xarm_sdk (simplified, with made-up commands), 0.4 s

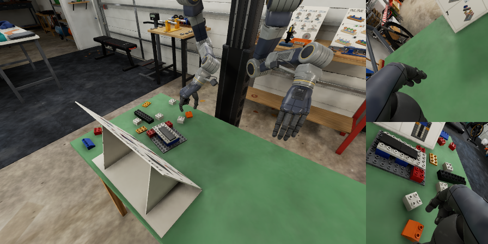R 283 -47 52, 0 0 -100, 86 -52 0, 36, tips 15 11 125, 15 82 125, 6 43 74, -10 40 66, -22 39 59. L 288 371 165, 0 0 -100, -99 -11 0, 96, tips 15 12 123, 21 -106 124, 4 -106 125, -13 -107 122, -28 -104 102. Base. Camera 855 415 563, -58 -51 -63, -65 76 -2
right.set_servo_cartesian([283.1, -46.7, 52.3, 179.8, -0.2, 58.9])
right.set_gripper_position(323)
right.move_thumb(15.2, 11.1, 124.7)
right.move_index(15.4, 81.7, 125.3)
right.move_middle(6.0, 43.4, 74.0)
right.move_ring(-9.9, 40.1, 66.0)
right.move_little(-21.5, 38.9, 59.0)
left.set_servo_cartesian([287.8, 371.2, 164.6, -179.9, 0.1, -83.9])
left.set_gripper_position(850)
left.move_thumb(15.0, 12.0, 123.1)
left.move_index(21.1, -105.7, 124.2)
left.move_middle(4.0, -106.2, 125.3)
left.move_ring(-12.6, -106.9, 121.5)
left.move_little(-28.2, -104.4, 102.2)
base.move(0.0, 0.0, 0.0)

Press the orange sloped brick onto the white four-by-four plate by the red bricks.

right.set_servo_cartesian([277.6, -47.2, 44.6, 179.8, 0.1, 58.5])
right.set_gripper_position(345)
right.move_thumb(15.2, 10.2, 124.7)
right.move_index(15.4, 83.5, 125.3)
right.move_middle(6.0, 43.5, 74.0)
right.move_ring(-10.1, 40.1, 66.3)
right.move_little(-21.2, 38.9, 59.0)
left.set_servo_cartesian([287.9, 371.4, 164.5, -179.9, 0.1, -83.9])
